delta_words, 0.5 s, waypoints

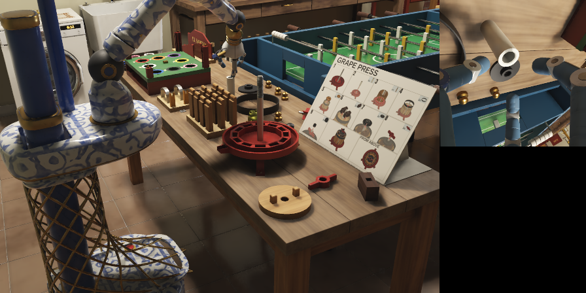R 26 561 1855, -7 86 50, -12 -50 86, 55, tips 0 -38 146, 29 17 146, -29 17 146. Base. Camera 707, -2 45 89, 100 4 0

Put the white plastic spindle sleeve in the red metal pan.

R left 3 down 40 away 3 tipaway 0 open 9t500498500i505503501m495503501
